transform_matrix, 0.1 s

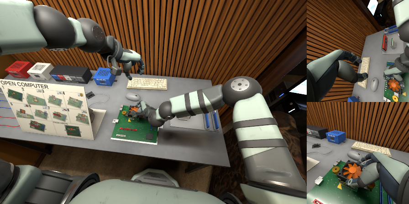R 453 148 93, 2 67 -74, 100 -3 0, 37, tips 11 5 104, 12 71 105, 5 38 53, -9 36 47. L 464 121 342, 4 0 -100, -78 63 -4, 32, tips 13 -17 104, 20 -62 105, 5 -62 105, -8 -34 55. Base. Head 7 54. Camera 126 10 650, 58 7 -81, 12 -99 0
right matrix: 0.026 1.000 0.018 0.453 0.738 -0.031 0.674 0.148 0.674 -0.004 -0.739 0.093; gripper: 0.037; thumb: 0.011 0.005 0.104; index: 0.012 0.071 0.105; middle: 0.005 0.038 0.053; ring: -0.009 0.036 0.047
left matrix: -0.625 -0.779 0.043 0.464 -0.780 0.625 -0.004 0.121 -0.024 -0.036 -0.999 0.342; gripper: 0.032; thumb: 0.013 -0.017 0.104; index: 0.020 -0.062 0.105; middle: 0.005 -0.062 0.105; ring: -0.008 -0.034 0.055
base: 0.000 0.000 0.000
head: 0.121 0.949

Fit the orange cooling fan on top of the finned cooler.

right matrix: 0.025 1.000 0.019 0.454 0.738 -0.031 0.674 0.149 0.674 -0.003 -0.738 0.089; gripper: 0.022; thumb: 0.015 0.036 0.099; index: 0.016 0.041 0.098; middle: 0.005 0.038 0.052; ring: -0.009 0.036 0.046
left matrix: -0.625 -0.779 0.043 0.464 -0.780 0.626 -0.003 0.121 -0.025 -0.035 -0.999 0.342; middle: 0.004 -0.062 0.105
base: 0.000 0.000 -0.001
